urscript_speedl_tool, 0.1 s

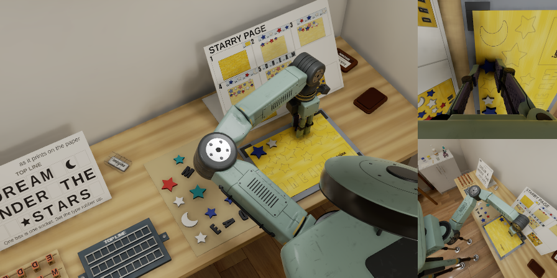R 214 1263 977, 0 100 0, 47 0 -88, 30. Base. Camera 2147, -4 80 60, 100 5 0

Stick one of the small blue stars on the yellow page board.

speedl(in_tool([0.001, 0.001, 0.004, 0.00, 0.00, 0.00]), a=5)
rq_move(202)
set_base([0.000, 0.000, 0.00])
